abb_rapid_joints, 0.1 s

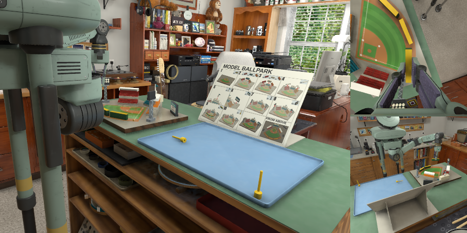R joints -103 109 72 89 70 108 123, 513 415 150, 0 -1 -100, -90 43 0, 13. Torso joints 608. Base. Camera -66 -699 349, 67 69 -27, 73 -68 5
MoveAbsJ [-102.9,109.0,71.5,88.5,70.1,108.1,123.5], vmax, fine, tool0;
g_MoveTo 13.2;
Set_torso [608.0];
Set_base [0.0,0.0,0.0];

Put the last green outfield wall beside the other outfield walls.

MoveAbsJ [-105.3,106.0,76.8,92.5,73.1,101.8,124.3], vmax, fine, tool0;
g_MoveTo 7.4;
Set_torso [609.0];
